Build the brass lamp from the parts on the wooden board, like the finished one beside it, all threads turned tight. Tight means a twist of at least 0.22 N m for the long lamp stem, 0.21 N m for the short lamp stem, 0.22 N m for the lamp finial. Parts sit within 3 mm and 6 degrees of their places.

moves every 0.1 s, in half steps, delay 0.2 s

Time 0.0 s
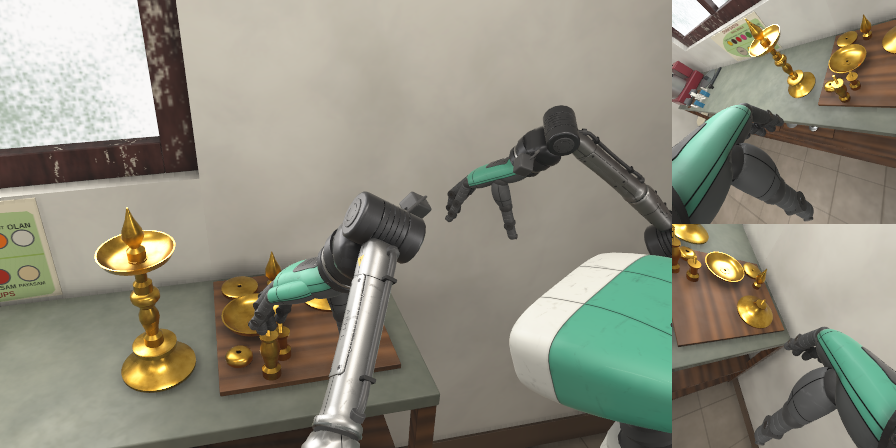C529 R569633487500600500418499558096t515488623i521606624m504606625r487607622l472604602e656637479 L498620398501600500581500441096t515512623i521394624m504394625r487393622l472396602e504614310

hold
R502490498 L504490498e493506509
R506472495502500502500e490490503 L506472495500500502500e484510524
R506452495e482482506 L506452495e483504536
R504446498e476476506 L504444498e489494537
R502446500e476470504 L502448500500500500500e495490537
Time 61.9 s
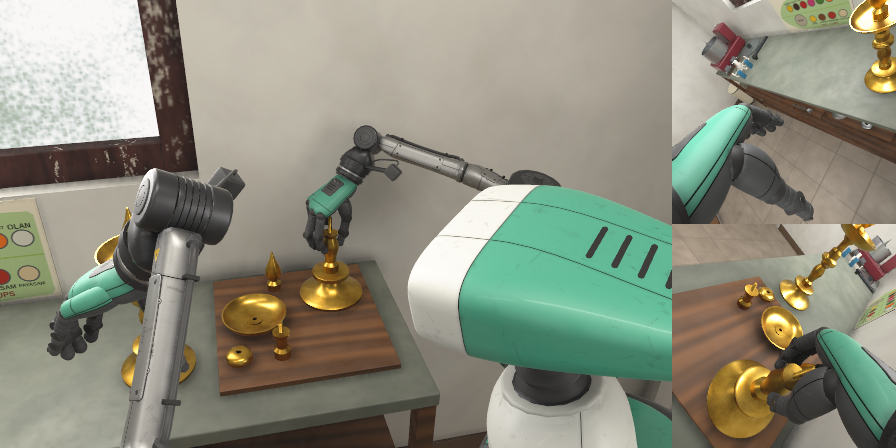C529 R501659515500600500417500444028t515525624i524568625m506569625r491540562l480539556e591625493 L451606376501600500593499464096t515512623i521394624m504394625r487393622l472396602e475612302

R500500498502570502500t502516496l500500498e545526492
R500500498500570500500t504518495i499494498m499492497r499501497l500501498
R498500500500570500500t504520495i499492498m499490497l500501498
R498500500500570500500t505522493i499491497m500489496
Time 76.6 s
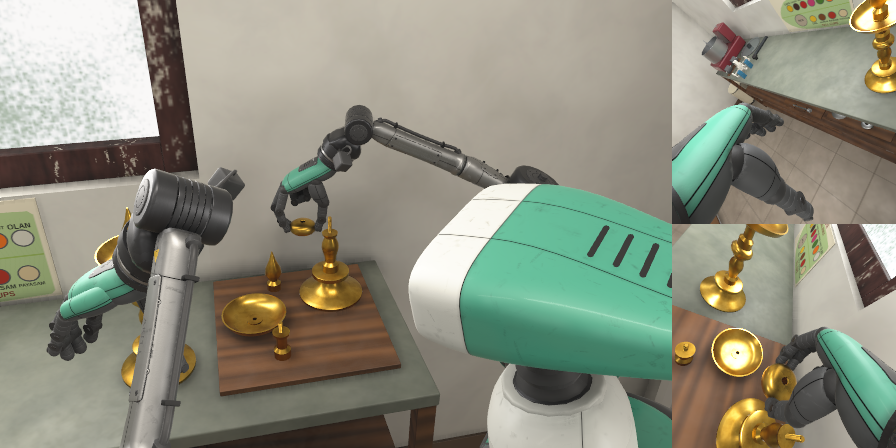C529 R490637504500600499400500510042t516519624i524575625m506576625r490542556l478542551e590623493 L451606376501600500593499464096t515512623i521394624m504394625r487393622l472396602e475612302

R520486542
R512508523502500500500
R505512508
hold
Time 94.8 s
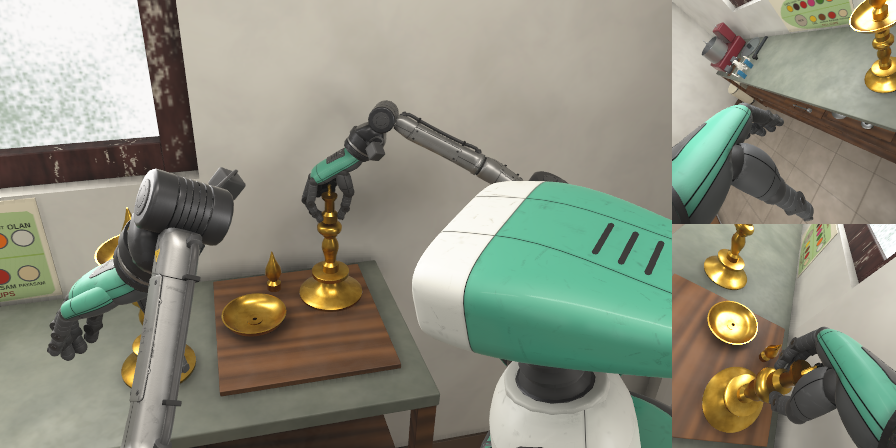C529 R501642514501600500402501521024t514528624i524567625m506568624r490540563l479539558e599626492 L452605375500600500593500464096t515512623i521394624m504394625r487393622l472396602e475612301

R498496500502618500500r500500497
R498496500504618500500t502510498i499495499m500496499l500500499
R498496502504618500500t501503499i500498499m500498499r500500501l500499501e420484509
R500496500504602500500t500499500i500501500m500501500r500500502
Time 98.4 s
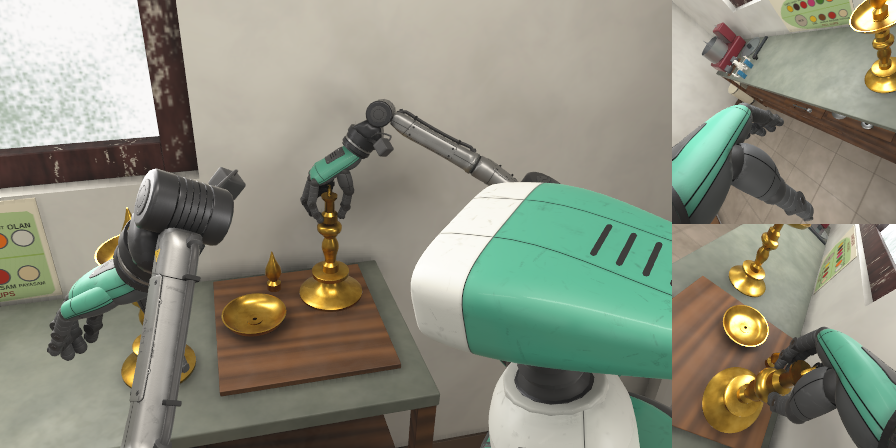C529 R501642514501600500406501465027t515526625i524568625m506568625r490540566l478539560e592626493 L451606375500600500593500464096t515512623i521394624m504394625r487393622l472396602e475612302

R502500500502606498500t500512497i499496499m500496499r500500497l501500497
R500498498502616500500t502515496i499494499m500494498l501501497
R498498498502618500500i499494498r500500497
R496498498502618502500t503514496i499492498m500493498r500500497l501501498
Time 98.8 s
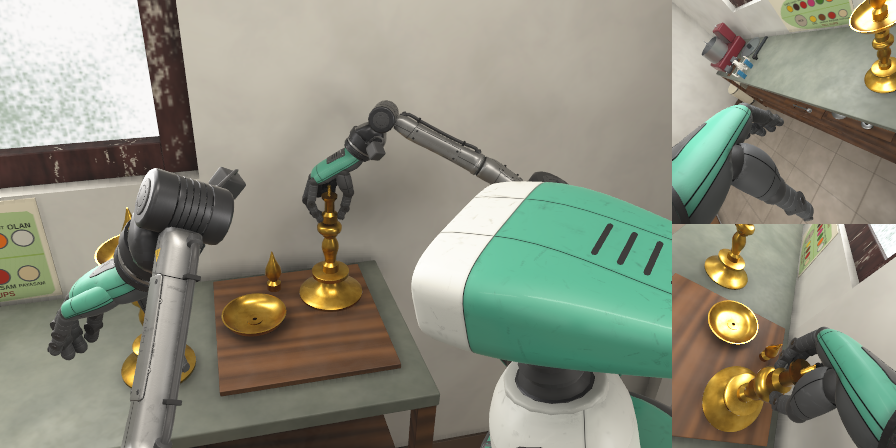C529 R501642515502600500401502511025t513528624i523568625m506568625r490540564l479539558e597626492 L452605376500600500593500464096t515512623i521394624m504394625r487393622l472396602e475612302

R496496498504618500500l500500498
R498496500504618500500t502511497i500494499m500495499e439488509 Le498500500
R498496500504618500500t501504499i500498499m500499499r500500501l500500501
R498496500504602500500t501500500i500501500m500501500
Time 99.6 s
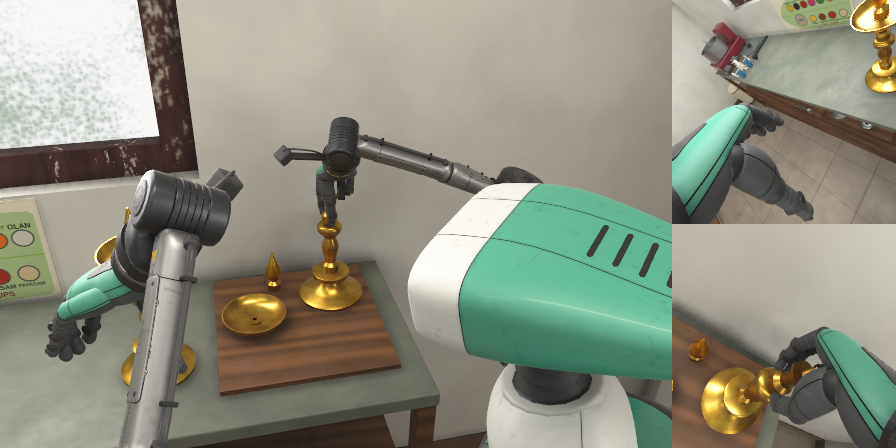C529 R500642514500600500478500597028t513525624i523568625m507569625r490540562l479540556e585624493 L451606375501600500593499464096t515512623i521394624m504394625r487393622l472396602e475612302

R500500500500382500500t500498500m500501500r500500501l500500501
R500498500500382502500t501498500i500501500r500500502l500500502
R500498500498384502500r500500502l500499502
R502498500498384502500t502503500i500499500m500498500r500500503l501499503
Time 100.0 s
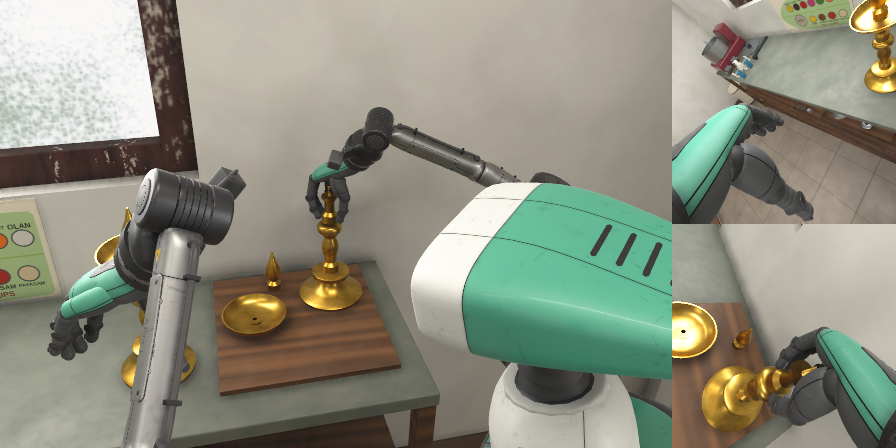C529 R500642514502600500409501542032t513524624i523570625m507571625r490540563l478540557e599626492 L451606375501600500593499464096t515512623i521394624m504394625r487393622l472396602e475612302

R500500500498384502500t501505500i500497500m500496500
R500498500498390502500e439488509
R500500500498428502500t500499500i500497500m500497500
Rt500502499i500501500m500499500
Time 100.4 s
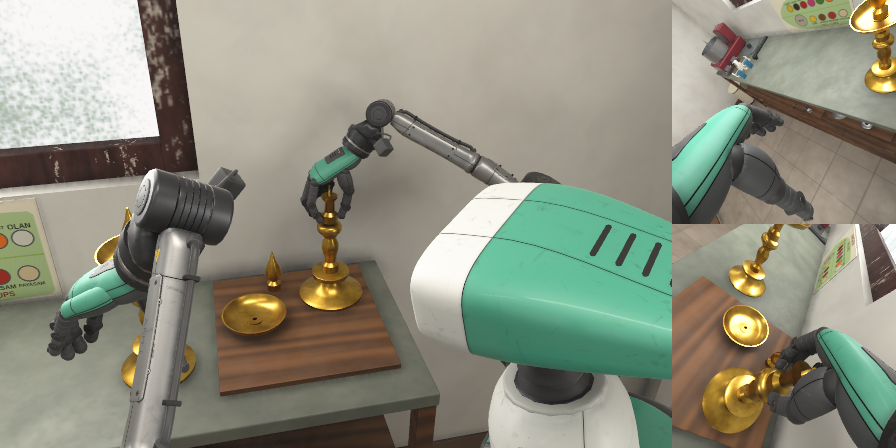C529 R501642514501600500404501473028t515525624i523569625m507568625r490540566l479539560e595626492 L451605375500600500593500464096t515512623i521394624m504394625r487393622l472396602e475612302

R502500498t500508498i500499500m500497499r500500498l500500498
Rt500509499i500498500r500500497
R500498500500506500500t500506499i500499500r500500497l501500497
R500498500502544498500t501506499i500499500r500500497
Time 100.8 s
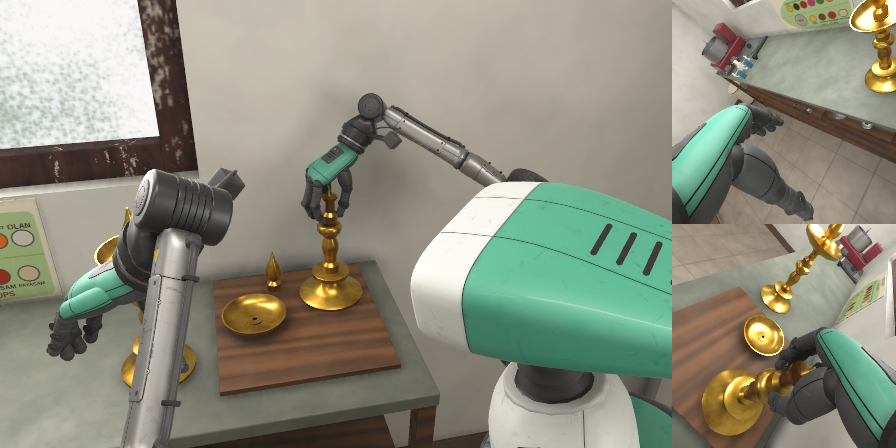C529 R501642514500600500412500453026t515526624i523568625m507568625r490540565l479539559e589625493 L451606375501600500593500464096t515512623i521394624m504394625r487393622l472396602e475612302

R500498500502588498500m499496499r500500497l501500497
R500498500502612500500t501508498i500498499r500500497
R500498498502616502500t502510498i499497499m500495498r500500497l500500498
R500498498502616500500t502511497i499496499m500494498r500501497l500500498
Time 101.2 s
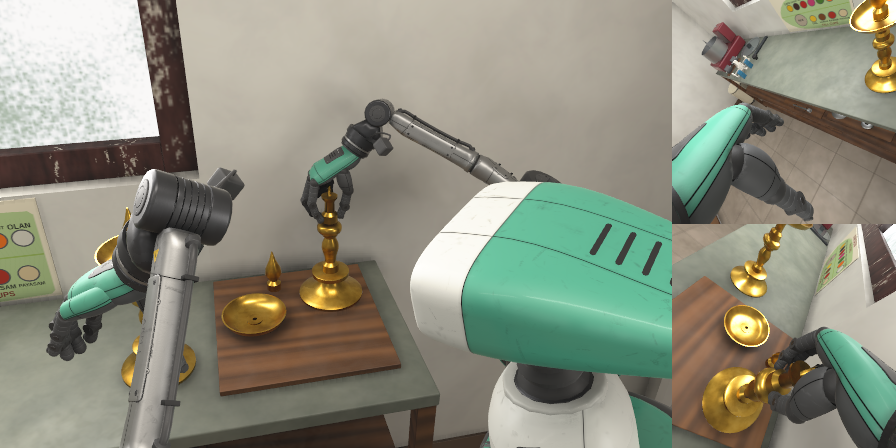C529 R501642515501600500400501501025t515527624i524568625m506567625r490540561l479539555e597626492 L451606375501600500593499464096t515512623i521394624m504394625r487393622l472396602e475612302

R498498500502616500500t502512497i499495499l500501498
R498498500502618500500t502513497i499493499m500493498r500501498l500501498
R498496500502618500500t502510498i499495499m500495498e439486509 Le498500500
R498496500502618500500t501503499i500499499m500498499r500500501l500499500
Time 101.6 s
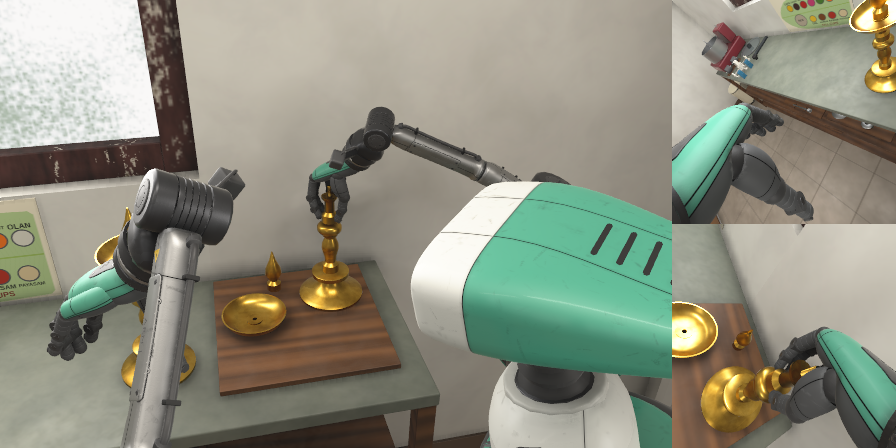C529 R500642514501600500425501566024t515528624i523567625m506567625r490541558l479540553e598626492 L451606375501600500593499464096t515512623i521394624m504394625r487393622l472396602e475612302

R500496500502602500500t500499500i500501500m500501500l500499501
R500498500500526498500i500502500m500502500
R500498500498442498500t501499500i500503500m500503500
R504500500498394498500t501499500i500503500
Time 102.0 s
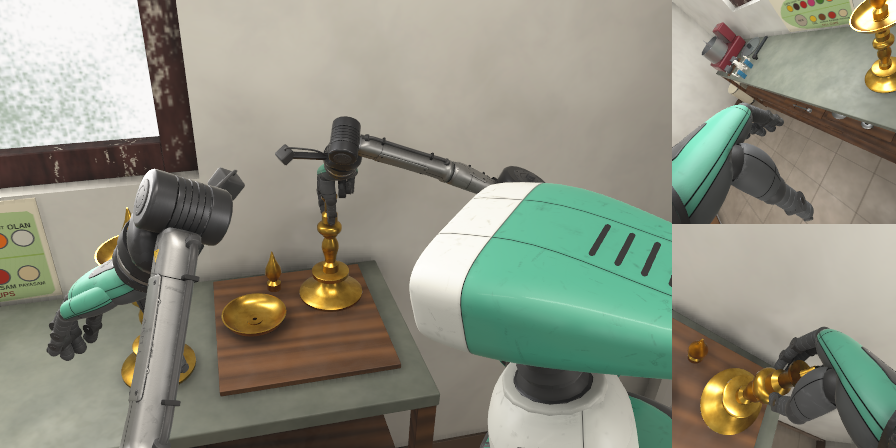C529 R500642515500600500484500599028t514526624i523568625m506569625r490541559l478539553e585624493 L451606375501600500593499464096t515512623i521394624m504394625r487393622l472396602e475612302

R504500500500384500500i500501500m500502500
R502500500498382500500t500498500l500500501
R500500500498382500500r500500501
R502500500498384500500r500500502l501500502
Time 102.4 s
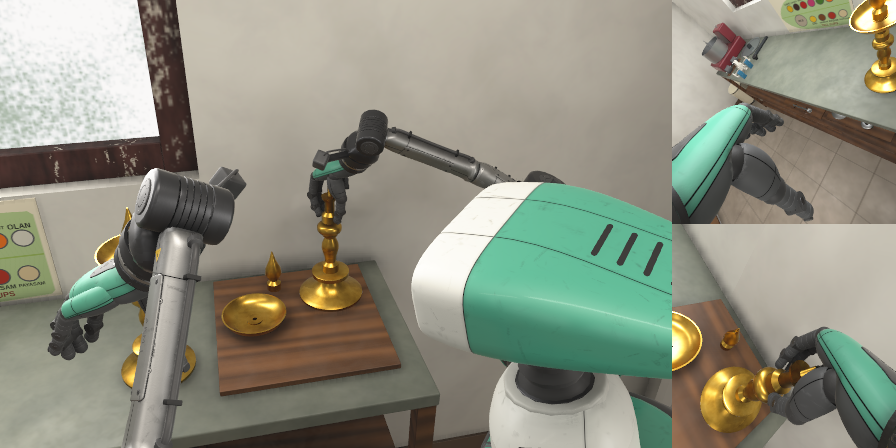C529 R500642514501600500427500568031t515525624i523570625m506571625r490541559l478539553e596626492 L452605375500600500593500464096t515512623i521394624m504394625r487393622l472396602e475612302

R502498500498384502500t500503500m500498500r500500507l501500506
R502500500496382502500t500505500i500497500m500496500
R500498500496398502500m500496500e445490509
R498500500498474502500m500499500
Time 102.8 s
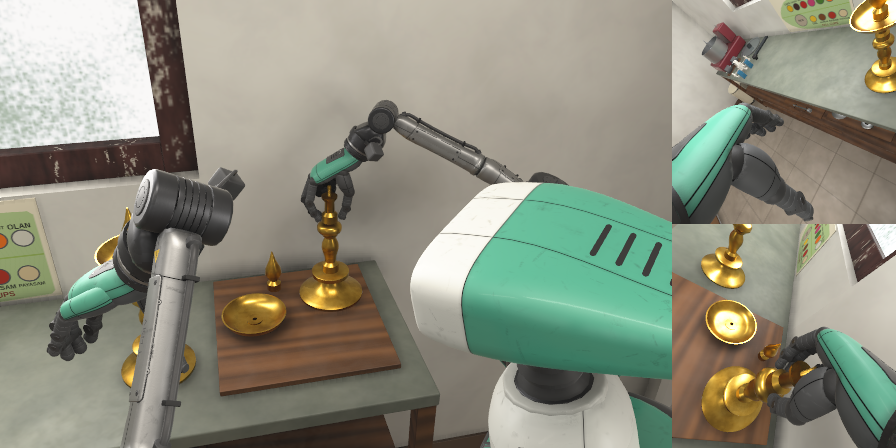C529 R501642514501600500402501482029t515526624i523569625m506569625r490540565l479539559e595626492 L451605375500600500593500464096t515512623i521394624m504394625r487393622l472396602e475612302

R500498500502558500500i500501501m500499500
R502500498502606498500t500509498i500499500m500497499r500500498l500500498
R500498498502616500500t502514496i499495499m500494498r500500497
R498498498502618502500t503515496i499494498m500493497l501500497
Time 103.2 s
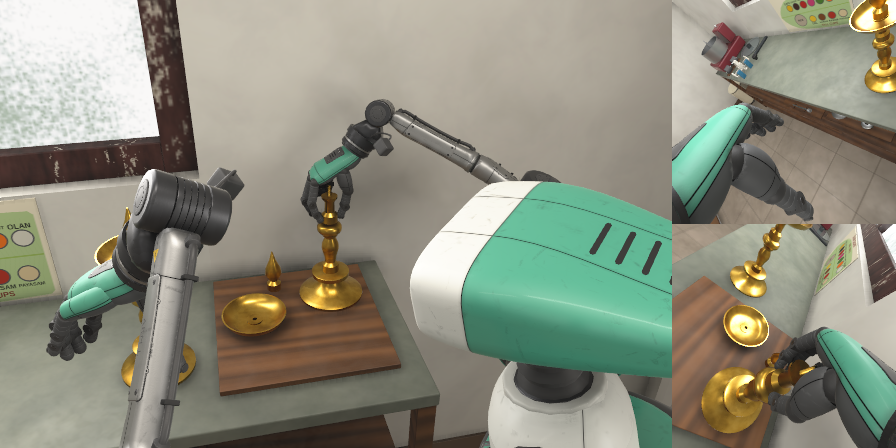C529 R501642515502600500400502501026t514527624i524569625m506568625r490541566l479539559e597626492 L451606375501600500593500464096t515512623i521394624m504394625r487393622l472396602e475612301

R496498498502618502500t503515496i499493498m500492497r500500497
R496498500502618500500l501501497
R496496500502618500500t502511497i500495499m500495498l500500498e437488510 Le498500500
R498496500504618500500t501504499i500499500m500498500r500500501l500500501
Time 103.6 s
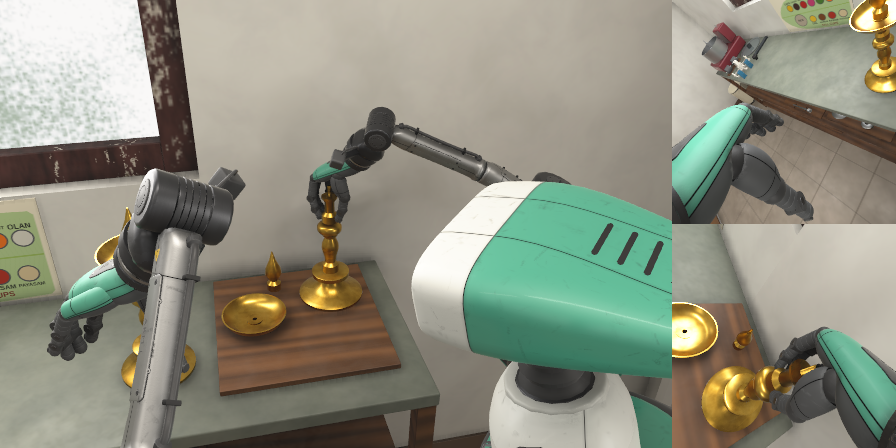C529 R501642514501600499425501567024t514528624i523567625m506567625r491541562l479539556e599626492 L451606375501600500593500464096t515512623i521394624m504394625r487393622l472396602e475612301

R498496500504602500500t501500500i500501500m500501500
R498496500502526498500t500499500i500502500m500502500
R500498500500442498500t501499500i500503500m500502500
R504498502500396500500t501499500i500503500m500502500
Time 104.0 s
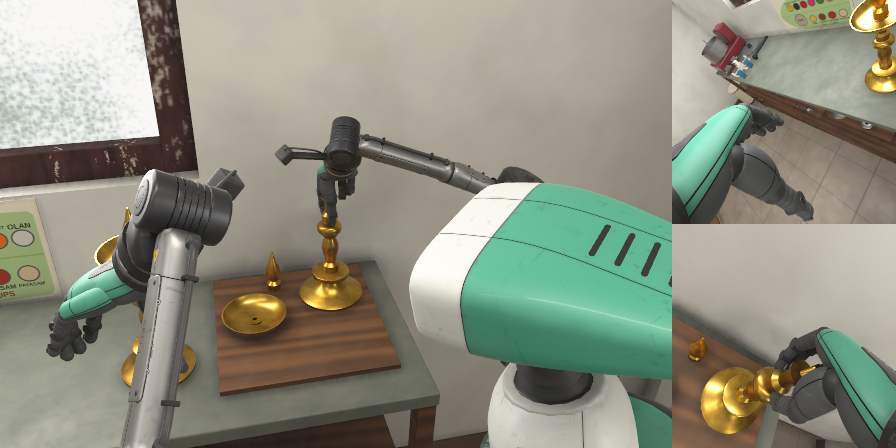C529 R500642514500600499488501599027t513526624i524568625m506568625r491540563l479539557e585624493 L451606375501600500593499464096t515512623i521394624m504394625r487393622l472396602e475612302

R504498500498384502500t500499500i500501500
R502500500498382502500
R500500500498382500500t500498500r500500501l500500501
R500498500498384502500t501498500r500500502l500500502
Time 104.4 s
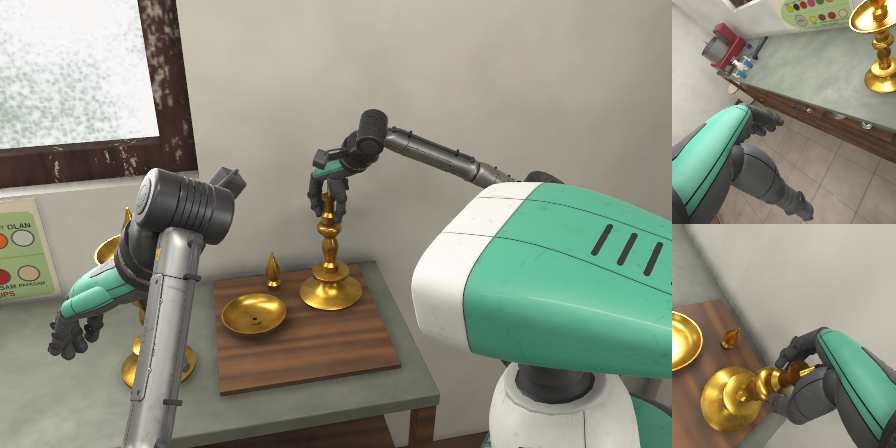C529 R500642514501600499420501560031t514525624i524570625m506571625r491541563l479539557e598626492 L452605375500600500593500464096t515512623i521394624m504394625r487393622l472396602e475612301

R502498500498384502500t501503500i500499500m500498500r499500503l500500503
R502498500498384502500t501504500i500497500m500496500l500500502
R500500500498398502500i500496500m500496500e442488507 Le498500500
R498500500500474502500t500499500m500501500
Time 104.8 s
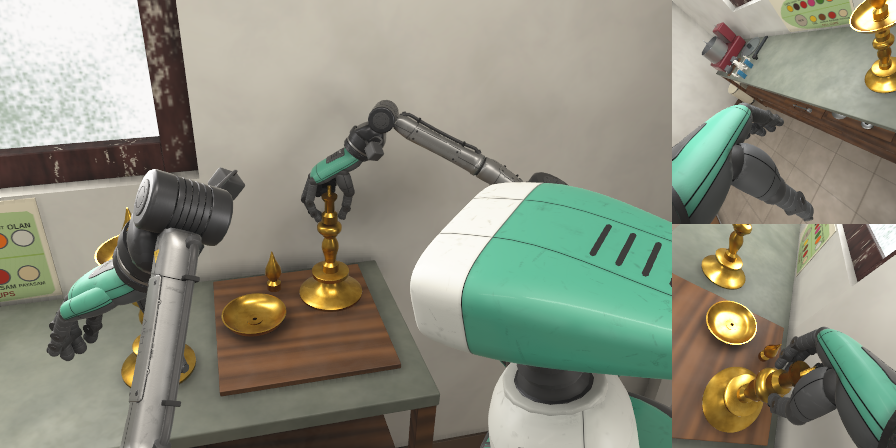C529 R501642514501600500400501492029t514525624i524570625m506570625r490540565l479539559e597626492 L451606375501600500593500464096t515512623i521394624m504394625r487393622l472396602e475612301

R500498500502558500500t500505499i499500500m500499500
R502500498502606500500t501512497i499498499m500496498r500500497l500500497
R500498498502616502500t502516496i499495499m500493498l501500497
R498498498502618502500i500494499r500500497
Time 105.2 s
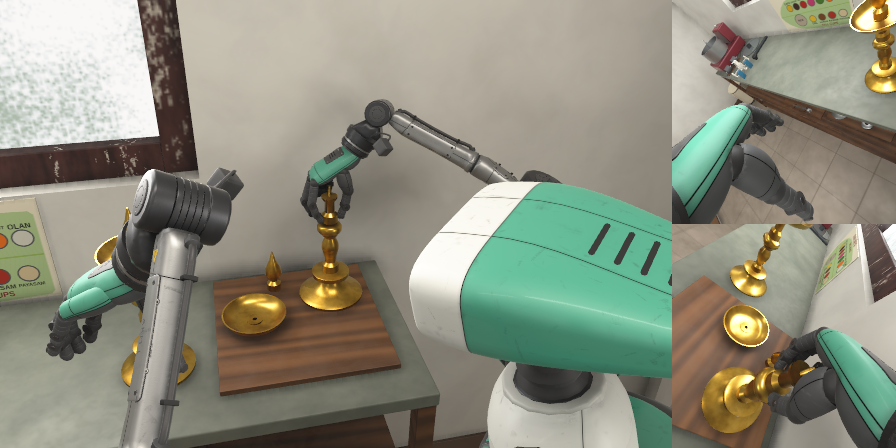C529 R501642515501600500400501501026t514527624i523568625m506568625r490541565l479539559e597626492 L451606376501600500593500464096t515512623i521394624m504394625r487393622l472396602e475612302

R496498500502618500500i500493499m499493498r500500497l501501497
R496498500502616500500t503514497i499493498
R498496500502616500500t503511498i499495499m500495499l500500499e439486509 Le498500500
R498496500504618500500t501504499i500499500m501499500r500500501l500499501
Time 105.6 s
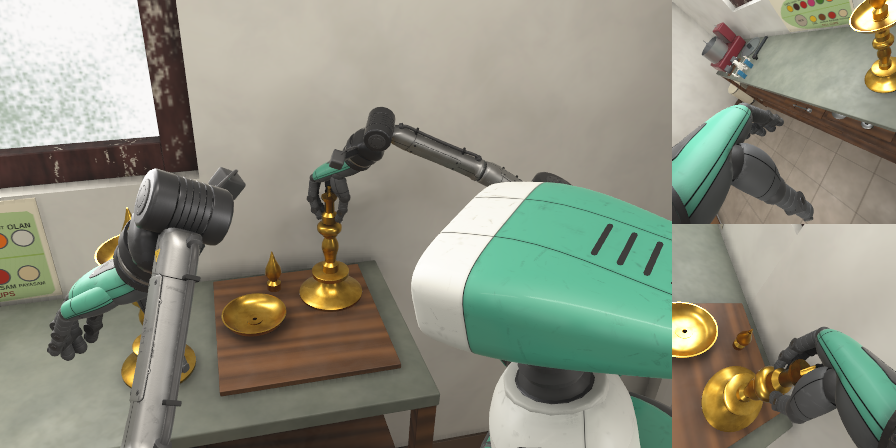C529 R500642514501600499432501574024t514527624i524566625m506567625r490540561l479540555e596626492 L451606375500600500593500464096t515512623i521394624m504394625r487393622l472396602e475612302

R498496500504604500500t500500499i500501500m501501500r500500502
R498498500502528500500t500499500i500502500m500502500l500500501
R500498500500442498500t501499500i500503500m500502500
R504498502500394498500t500498500i500503500m500502500
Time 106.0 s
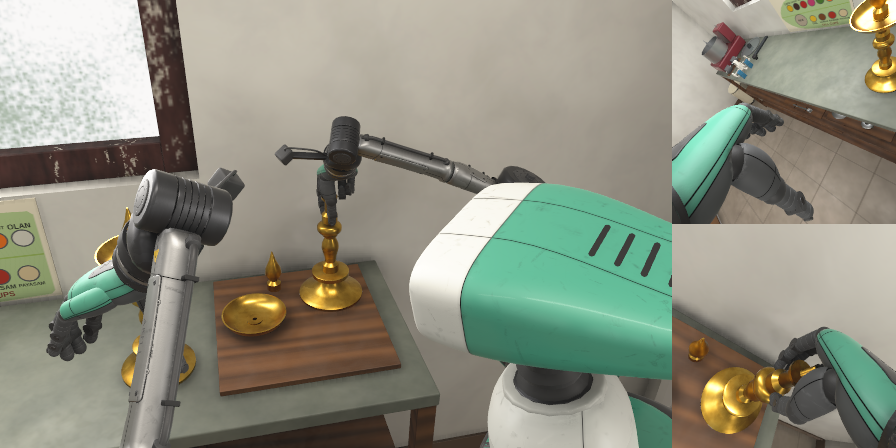C529 R500642514500600500485500599027t513526624i524568625m507569625r490540562l479539556e585624493 L451606375501600500593499464096t515512623i521394624m504394625r487393622l472396602e475612302

R504498502500384500500
R502500500498384502500t500498500r500500501l501500501
R500500498498384502500t501498500i500501500m500501500r500500502l501500502
R500500500498382502500r500500502l500500502
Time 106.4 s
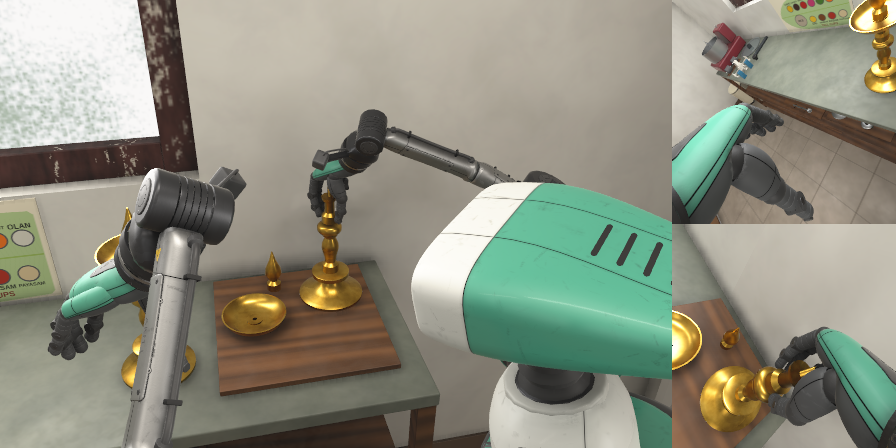C529 R500642514502600500427501568032t513524624i524571625m507571625r490540563l478539556e595626492 L452605375500600500593500464096t515512623i521394624m504394625r487393622l472396602e475612302

R502498500498382502500t501503500i500498500m500497500r500500502l500500502
R502498500498382502500t501504500i500496500m500495500r500500502
R500498500498398502500t501504500i500496500m500495500e445488509
R498498500498476502500t501500500i500501500m500499499
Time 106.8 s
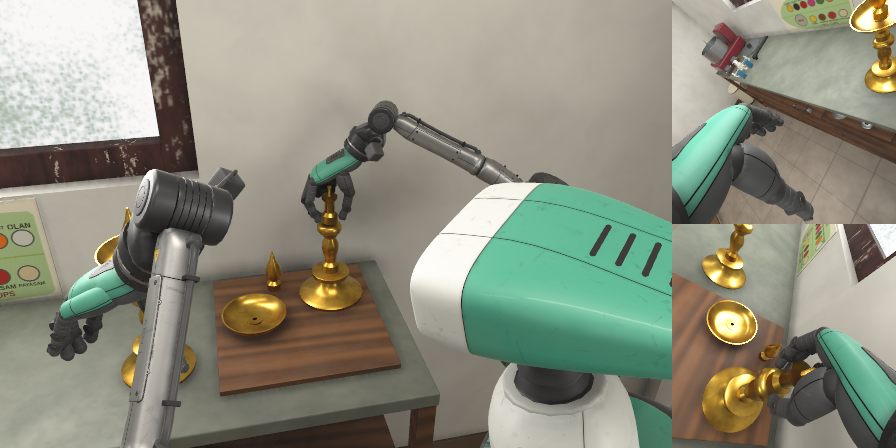C529 R501642514501600500402501482029t515525624i524569625m507569626r490540566l479539559e595626492 L451606375500600500593500464096t515512623i521394624m504394625r487393622l472396602e475612302

R500498500500560500500t500506499i500499500m500498499r500500499l500500499
R502500498502606500500t500513497i499496499m499495498r500500497l501500497
R500498498502616500500t501515497i499494499m499494498
R498498500502616500500t502512497m499492497r500500497l501501497
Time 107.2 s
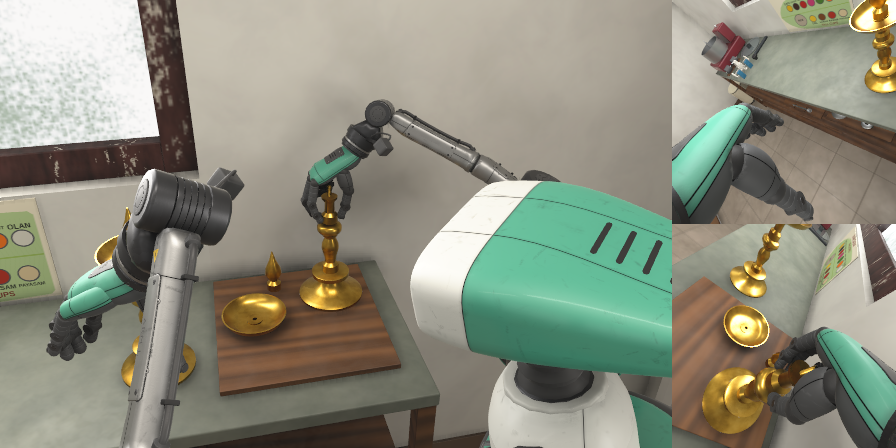C529 R501642515501600499400501491026t515526624i524568625m507568625r490540565l478539559e595625492 L451606376501600500593499464096t515512623i521394624m504394625r487393622l472396602e475612301

R498498500502616500500t502513497i500494499m500490497r500500497
R498498500502616500500r500500497l500500498
R498498502502618500500t501510498i499495499m500493498l500500498e439488509 Le498500500
R500498502502618500500t500504499i499499499m499498499r500500501l500500501
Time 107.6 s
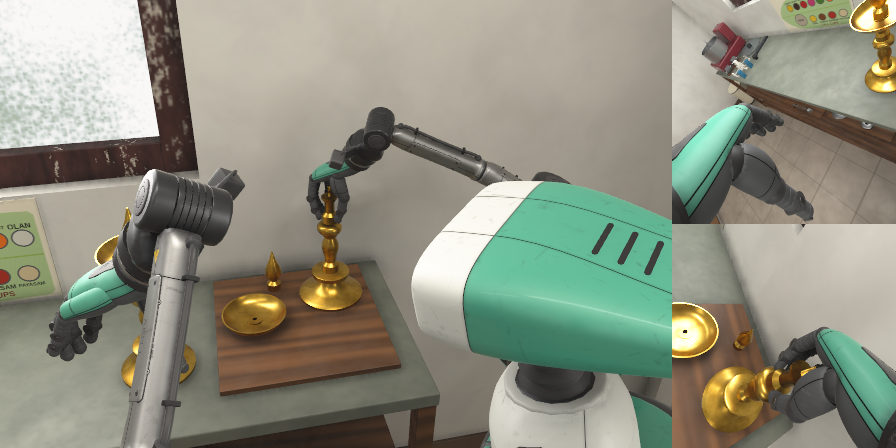C529 R500642514501600499425501566023t515528624i524566625m506567625r490540561l479540555e599626492 L451606375501600500593499464096t515512623i521394624m504394625r487393622l472396602e475612301

R500496500504602498500t500500499i500501500m499501500
R500498500502526498500t500499500i500502500m500502500
R502498500500442498500t501499500i500503500m500502500
R506500499498394500500t500498500i500503500m500502500
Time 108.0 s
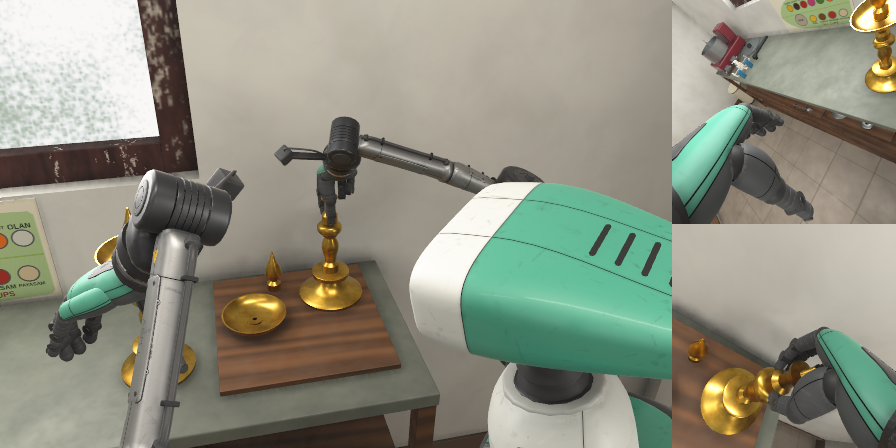C529 R500642515500600500485500599026t515526624i524567625m506569625r490540562l479540556e585624493 L451606375501600500593499464096t515512623i521394624m504394625r487393622l472396602e475612301

R504500500498384500500i500503500
R500500500498382500500t499499500
R500500498498382500500t500499500m500501500r500500501l500500501
R500498500498382502500t500498500r500500502l500500502
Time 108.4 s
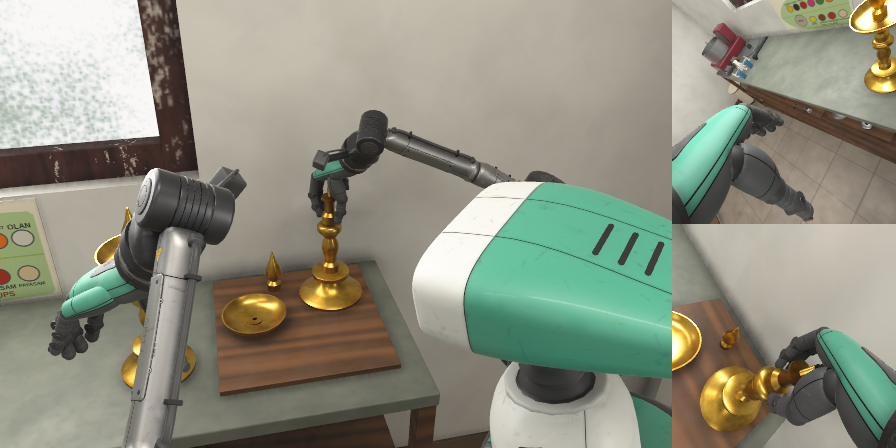C529 R501642514501600500427501568031t515524624i523570625m506570625r490540562l479540556e596626492 L452605375500600500593500464096t515512623i521394624m504394625r487393622l472396602e475612301

R502498500496382502500t500502500i500498500m501497500r500500504l500499504
R500498500496382502500t500504500i500496500m500495500
R500498500496390502500e439488509
R500500498498428502500t500499500i500501500m500499499
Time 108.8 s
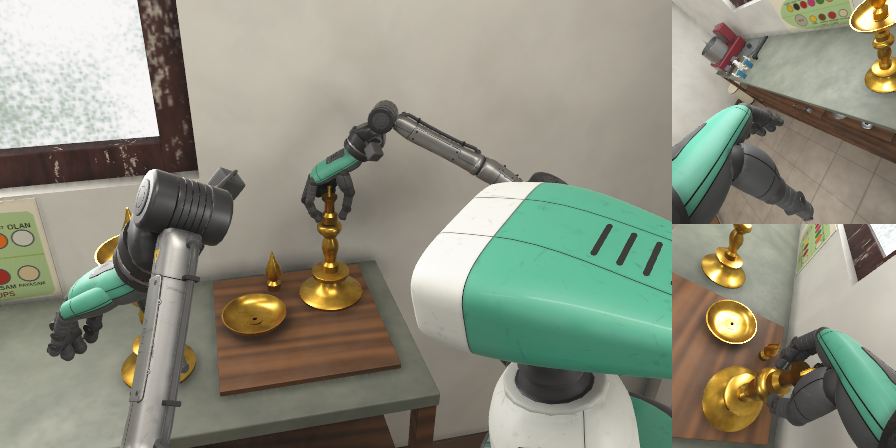C529 R501642514502600500400502492030t515524624i523570625m506569625r490540565l478539559e597626492 L451605375500600500593500464096t515512623i521394624m504394625r487393622l472396602e475612301

R500496500500470502500t500505499i500499500m500498499r500500499l501500499
Rt500513497i500496499m500496498r500500497l501500497
Rt500511498i500496499
R500500498500508500500t499507499i500498500m500496499r500500497l501500497
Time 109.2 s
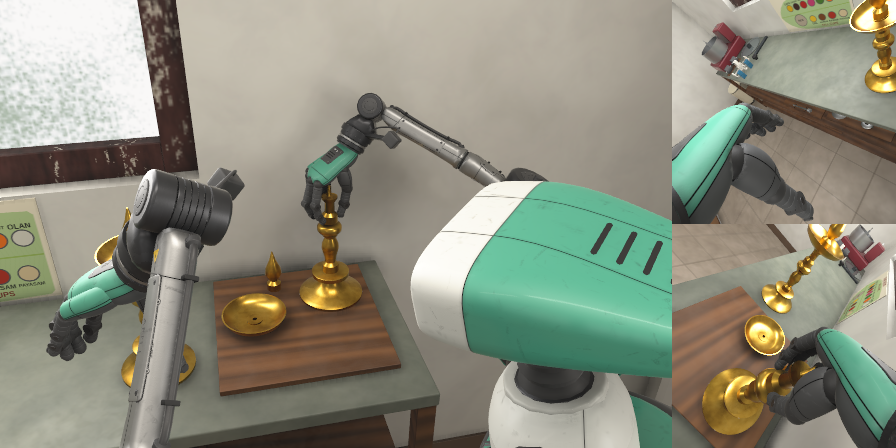C529 R501642515501600500412500452026t516526624i524567625m506567625r490540565l479539559e588624493 L451606375501600500593500464096t515512623i521394624m504394625r487393622l472396602e475612301

R500500498500546500500t499508498m500495499r500500497
R498500500502588500500t499510498i499497500r500500497l500500498
R500500500502612500500t501511497i499497499r500500497l500500498
R498500500502616500500t501513497i499496499m500494498r500500497l500500498
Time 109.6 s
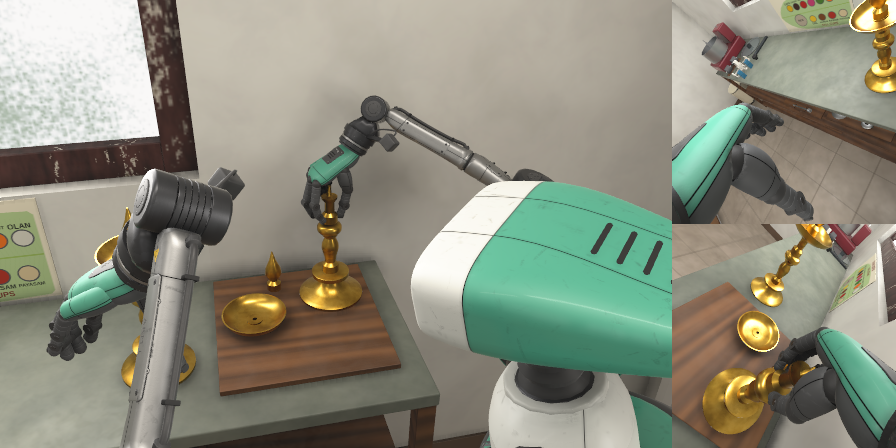C529 R501642514501600500402501481025t514527624i524566625m506567625r490540561l479539555e595625492 L451606375501600500593499464096t515512623i521394624m504394625r487393622l472396602e475612301

R498500500502618500500t502514496m500493497l500501498
R498500502502618500500i499495498m500492497r500501498l500501498
R498500502502616500500
R498500502502616500500t501510497i500496499m500494498e441488509 Le498500500
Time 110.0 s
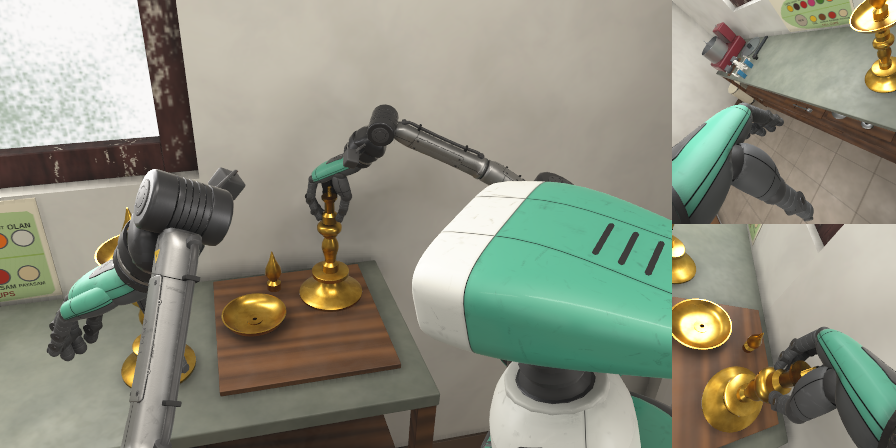C529 R500642514501600500413501550024t515527624i523566625m506567625r491540558l479540553e599626492 L451606375501600500593499464096t515512623i521394624m504394625r487393622l472396602e475612301

R500498502502618500500t500504499i500499500m500498499
R500498502502604500500t500499500i500501500m500501500r500499501l500500501
R500498500500526498500t500499500i500502500m500502500
R502500500498442498500t500499500i500503500m500502500
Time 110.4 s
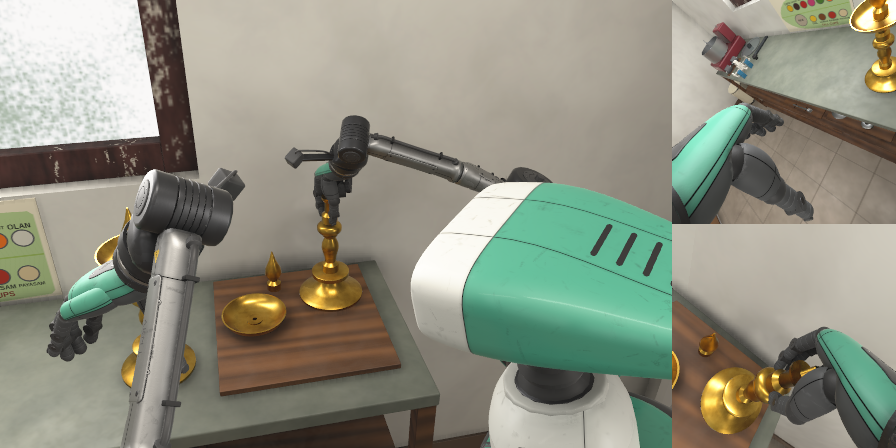C529 R500642514500600500477500597025t514526624i524566625m507567625r491541558l479540552e589624493 L451606375501600500593499464096t515512623i521394624m504394625r487393622l472396602e475612301

R506500501498394498500t500498500i500503500m500502500
R504500500498384500500t500498500m500502500
R500500498498382500500t500498500i500502500r500500502l500500501
R500500500498382502500l501499502
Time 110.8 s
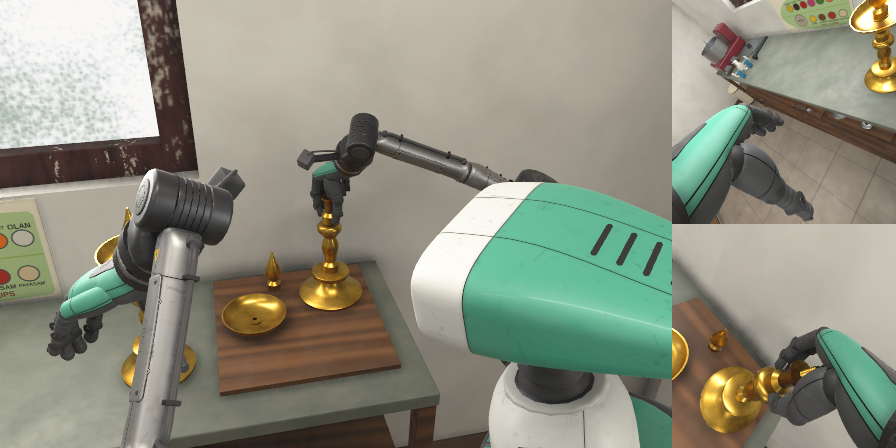C529 R501642514501600500434501575031t514524624i524570625m507570625r491540559l478540553e596626492 L452605375500600500593500464096t515512623i521394624m504394625r487393622l472396602e475612301

R502500500498382502500m500501500r500500502l500499504
R502498502496384502500t501502500i500499500m500497500r499501506l500499506
R500498500496384502500t501504500i500497500m500495500
R500498500496398502500e445490509
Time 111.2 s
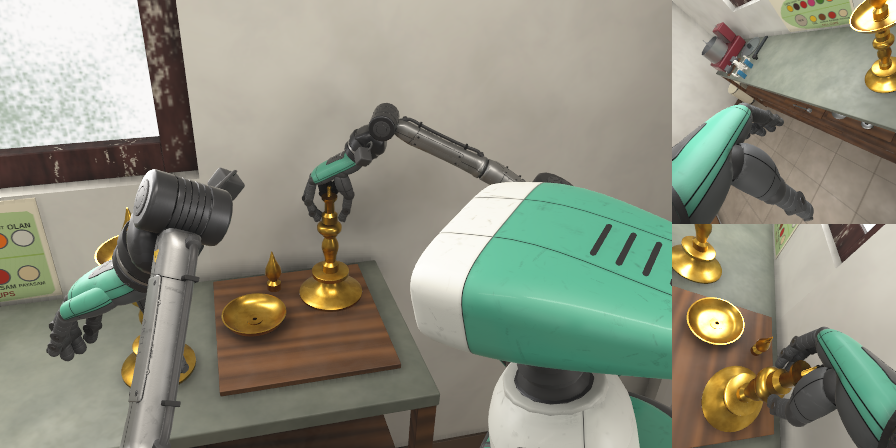C529 R501643514502600500400502502032t515523624i524571625m507571625r490540562l478539557e598626492 L451606375501600500593500464096t515512623i521394624m504394625r487393622l472396602e475612301

R500500498500474502500t500503501i500497501m500497500r500500501
R500498500502558500500t499498500i500497501m500501500
R502500500502606500500t500505499i499500500m500498499l501500499
R500498500502616500500t501511497i499498499m499494498r500500497l501500497
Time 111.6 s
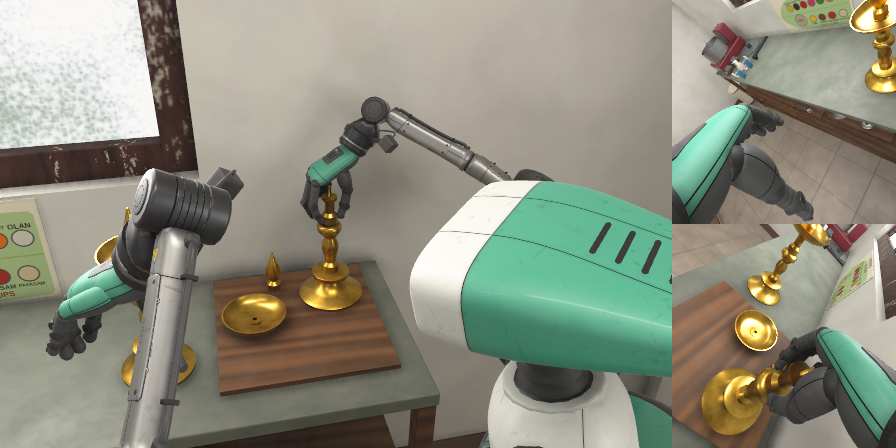C529 R500643515501600500404501472028t515524625i524568625m507567625r490540566l478539560e592625493 L451606376501600500593499464096t515512623i521394624m504394625r487393622l472396602e475612301

R498498500502616500500t501515496i499495498m499491497
R498498500502616500500t501512497r500500497l501500497
R498498500502618502500t500513497i500494499m500491497r500500497l501501497
R500496502502618502500t500510498i500496499m500493498r500500498l500500498e441488509 Le498500500
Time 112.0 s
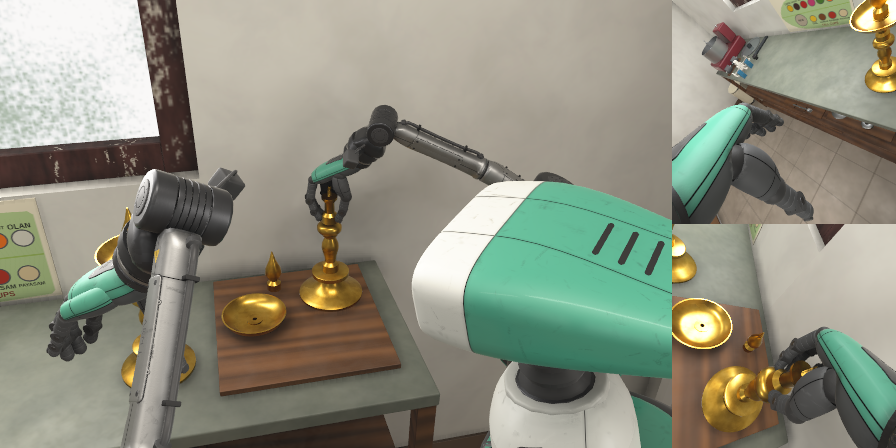C529 R500643514501600500413501550024t516528624i523566625m506567625r490540563l479539557e599626492 L451606375501600500593499464096t515512623i521394624m504394625r487393622l472396602e475612301

R500496502502618500500t500503499i500499499m500498499r500500501l500500501
R500496502502602500500t500499500i499501500m499500500
R500498500502526500500t500499500i499502500m500501500
R502498500500440500500t500499500i500503500m500502500
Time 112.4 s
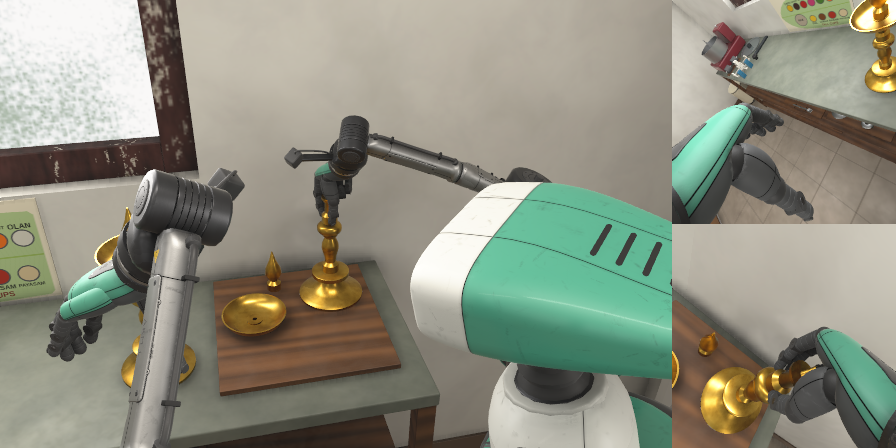C529 R500643515500600500485500599026t515526624i523567625m506568625r490540562l479539556e585624493 L451606375501600500593499464096t515512623i521394624m504394625r487393622l472396602e475612301

R506500499498394498500t500498500m500502500
R504500500498384500500m500502500
R500500498498382500500
R498500498498380502500m500501500r500500501l500500501
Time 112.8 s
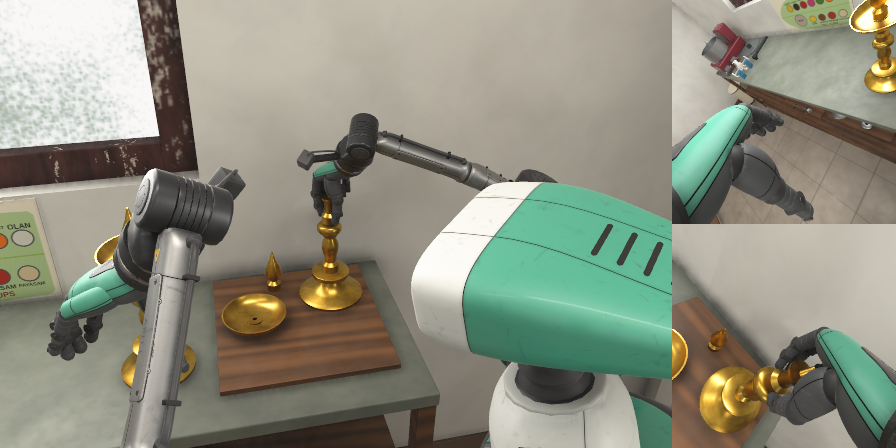C529 R501642514501600500443501582030t516525624i523569625m506570626r490540563l479539557e592625493 L452605375500600500593500464096t515512623i521394624m504394625r487393622l472396602e475612301

R500498500496382502500
R502498502496382502500t500502501i500500501m500497500r500500503l500500503
R500498500496382504500t500504501i500497501m500495500l500500502
R500498498498398504500t500504500e446488507 Le498500500
